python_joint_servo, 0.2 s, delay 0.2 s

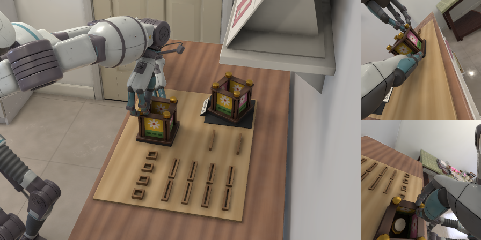R joints 159 -8 -105 82 118 -115 171, 613 198 141, 2 -3 -100, 2 -100 3, 13, tips 20 39 153, 33 63 153, 9 81 156. L joints 16 71 35 130 91 -69 -24, 550 404 0, 19 5 -98, -63 77 -8, 36, tips 73 -127 92, 37 -178 118, 7 -190 125. Torso joints 285. Base. Camera 1351 -858 1114, -39 68 -62, 87 49 0
right.servo_j([2.768, -0.147, -1.836, 1.437, 2.066, -2.013, 2.977])
right.gripper.move(0.013)
right.move_thumb(0.020, 0.039, 0.153)
right.move_index(0.033, 0.063, 0.153)
right.move_middle(0.009, 0.081, 0.156)
left.servo_j([0.274, 1.238, 0.608, 2.270, 1.584, -1.213, -0.414])
left.gripper.move(0.036)
left.move_thumb(0.073, -0.127, 0.092)
left.move_index(0.037, -0.178, 0.118)
left.move_middle(0.007, -0.190, 0.125)
torso.move(0.285)
base.move(0.000, 0.000, 0.000)

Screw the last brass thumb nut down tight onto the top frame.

right.servo_j([2.765, -0.146, -1.835, 1.437, 2.065, -2.010, 2.969])
right.gripper.move(0.034)
right.move_thumb(0.022, 0.032, 0.153)
right.move_index(0.034, 0.089, 0.153)
right.move_middle(0.009, 0.086, 0.154)
left.servo_j([0.273, 1.297, 0.572, 2.265, 1.572, -1.220, -0.386])
left.gripper.move(0.021)
left.move_thumb(0.073, -0.128, 0.092)
left.move_index(0.039, -0.177, 0.120)
left.move_middle(0.009, -0.180, 0.135)
